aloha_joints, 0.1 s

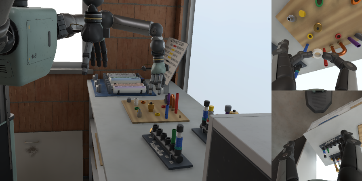R joints 141 25 -103 126 -68 43 104, 361 -66 360, 0 0 -100, 0 100 0, 126, tips 0 -75 145, 23 74 147, 0 74 147, -23 74 147. L joints 108 71 -117 83 -73 10 1, 535 522 140, 13 -8 -99, 22 97 -5, 22, tips 0 23 129, 23 -82 144, 0 -17 131, -23 -82 143. Torso joints 800. Base. Camera 711 -1074 573, -18 95 -27, 98 20 4
[1.893, 1.232, -2.035, 1.457, -1.275, 0.168, 0.011, 0.18, 0.000, 0.023, 0.129, 0.023, -0.082, 0.144, 0.000, -0.017, 0.131, -0.023, -0.082, 0.143, 2.468, 0.440, -1.796, 2.206, -1.195, 0.746, 1.819, 1.00, 0.000, -0.075, 0.145, 0.023, 0.074, 0.147, 0.000, 0.074, 0.147, -0.023, 0.074, 0.147, 0.800, 0.000, 0.000, 0.000]

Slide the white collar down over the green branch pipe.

[1.865, 1.167, -1.998, 1.532, -1.270, 0.159, 0.054, 0.06, 0.000, 0.020, 0.128, 0.023, -0.085, 0.142, 0.000, -0.012, 0.129, -0.023, -0.082, 0.142, 2.468, 0.440, -1.795, 2.207, -1.195, 0.746, 1.820, 1.00, 0.000, -0.075, 0.145, 0.023, 0.074, 0.147, 0.000, 0.074, 0.147, -0.023, 0.074, 0.147, 0.800, 0.000, 0.000, 0.000]
